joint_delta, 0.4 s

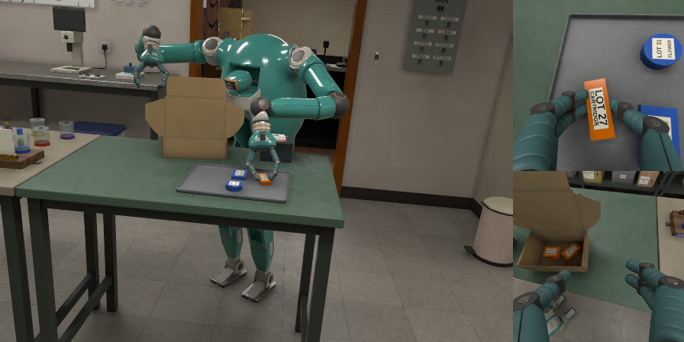R joints 54 73 -21 123 -95 72 -78, 477 -192 1061, 45 46 -76, 71 -71 0, 78, tips 0 -48 145, 12 47 147, -12 47 147. L joints 48 61 -39 97 -140 88 -20, 544 406 844, 34 35 -87, 55 -83 -12, 29, tips 0 24 146, 12 -22 147, -12 -23 147. Torso joints 471. Base. Camera 1744 1161 1334, -79 -52 -32, -57 82 7

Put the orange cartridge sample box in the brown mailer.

R501500500500500500500501t500500500i500500500m500500500 L501500498498500502499483t500487495i500509496m500509497
